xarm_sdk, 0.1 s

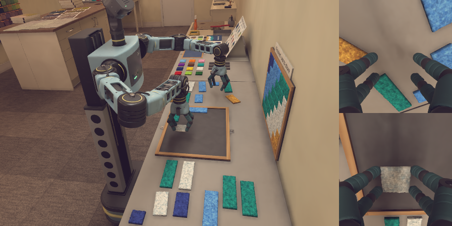R 355 -162 62, 1 0 -100, 100 -1 1, 43, tips 19 -29 131, 19 30 131, -19 30 131, -19 -29 131. L 517 269 61, -3 1 -100, -89 46 3, 52, tips 19 34 131, 19 -34 131, -19 -34 131, -19 34 131. Base. Camera 516 -1057 711, -19 82 -53, 98 18 -7
right.set_servo_cartesian([355.3, -162.0, 62.0, 179.6, 0.2, 89.5])
right.set_gripper_position(328)
right.move_thumb(18.5, -29.2, 130.7)
right.move_index(18.6, 30.1, 131.1)
right.move_middle(-18.6, 29.8, 131.0)
right.move_ring(-18.6, -29.5, 130.9)
left.set_servo_cartesian([517.2, 268.7, 61.1, 178.1, -0.4, -117.4])
left.set_gripper_position(396)
left.move_thumb(18.6, 33.9, 131.0)
left.move_index(18.6, -34.3, 131.0)
left.move_middle(-18.6, -34.4, 131.1)
left.move_ring(-18.6, 33.6, 131.0)
base.move(0.0, 0.0, 0.0)

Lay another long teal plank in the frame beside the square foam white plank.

right.set_servo_cartesian([328.3, -116.7, 61.0, 179.8, -0.2, 89.5])
right.set_gripper_position(214)
right.move_thumb(18.5, -25.8, 130.0)
right.move_index(18.6, 23.1, 130.1)
right.move_middle(-18.6, 22.7, 130.0)
right.move_ring(-18.6, -22.9, 129.9)
left.set_servo_cartesian([548.4, 318.9, 61.8, 179.0, -0.1, -102.2])
left.set_gripper_position(391)
left.move_thumb(18.6, 34.1, 131.1)
left.move_index(18.6, -33.2, 131.0)
left.move_middle(-18.6, -33.3, 131.0)
left.move_ring(-18.6, 33.9, 131.1)
base.move(0.1, -0.1, 0.0)
